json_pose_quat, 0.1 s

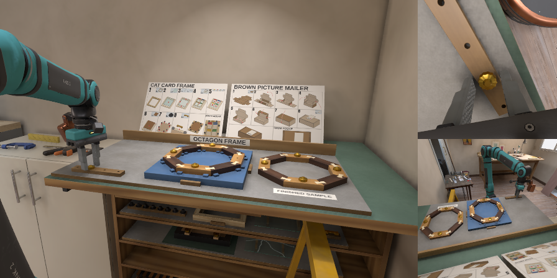R 401 223 39, 0 0 -100, -100 5 0, 34. Base. Camera -138 -461 338, 87 42 -26, 44 -90 1
{"arm": {"position": [0.401, 0.223, 0.039], "rotation": [0.001, 0.688, -0.725, 0.001], "gripper": 0.034}, "base": [0.000, 0.000, 0.000]}

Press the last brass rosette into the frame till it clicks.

{"arm": {"position": [0.400, 0.223, 0.039], "rotation": [-0.001, 0.686, -0.727, 0.001], "gripper": 0.004}}
